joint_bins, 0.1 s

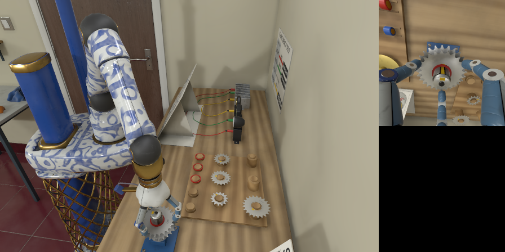R joints 59 31 0 108 0 40 -118, 286 -383 939, 0 0 -100, 53 85 0, 89, tips 0 -54 146, 45 26 147, -45 26 147. Torso joints 585. Base. Camera 403 -838 1553, -2 84 -55, 100 0 -3

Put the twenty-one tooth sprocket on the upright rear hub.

128 128 128 128 128 128 128 174 128 128 128 128 128 128 128 128 128 128 128 128 128
